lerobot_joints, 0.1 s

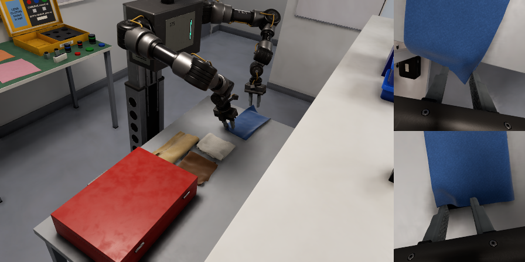R joints 85 4 -124 101 -36 -21 87, 451 32 38, 15 35 -92, 99 2 17, 36. L joints 87 47 -123 115 -50 -24 -116, 452 306 39, 18 -6 -98, -98 -6 -17, 36. Torso joints 794. Base. Camera 1027 -1113 941, -45 66 -60, 80 60 7
{"right_j1.pos": 85.3, "right_j2.pos": 4.3, "right_j3.pos": -123.6, "right_j4.pos": 101.4, "right_j5.pos": -36.3, "right_j6.pos": -20.7, "right_j7.pos": 86.6, "right_grip.pos": 32, "left_j1.pos": 86.5, "left_j2.pos": 46.5, "left_j3.pos": -123.1, "left_j4.pos": 114.7, "left_j5.pos": -49.5, "left_j6.pos": -23.8, "left_j7.pos": -115.8, "left_grip.pos": 32, "t1.pos": 793.8, "forward.pos": 0.0, "left.pos": 0.0, "turn_left.pos": 0.0}

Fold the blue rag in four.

{"right_j1.pos": 87.9, "right_j2.pos": 5.5, "right_j3.pos": -122.5, "right_j4.pos": 105.0, "right_j5.pos": -38.0, "right_j6.pos": -20.7, "right_j7.pos": 88.9, "right_grip.pos": 32, "left_j1.pos": 89.2, "left_j2.pos": 48.3, "left_j3.pos": -122.4, "left_j4.pos": 117.5, "left_j5.pos": -51.5, "left_j6.pos": -22.3, "left_j7.pos": -114.5, "left_grip.pos": 32, "t1.pos": 794.7, "forward.pos": 0.1, "left.pos": 0.0, "turn_left.pos": 0.0}
